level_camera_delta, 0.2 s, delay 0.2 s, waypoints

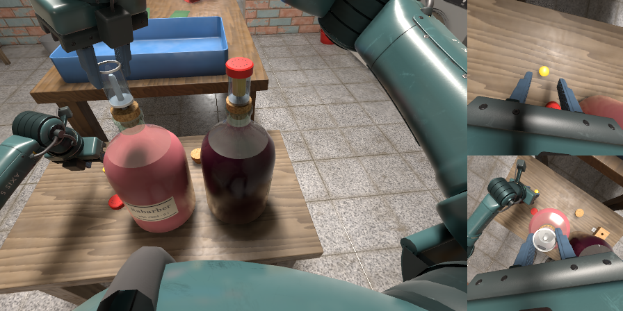R -188 174 329, -28 94 21, 62 0 79, 36. L -372 481 412, -3 92 39, 100 0 7, 47. Base. Camera 1165, 0 74 67, 100 0 0

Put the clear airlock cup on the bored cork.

R500505500499500499464 L500500499 B500499500
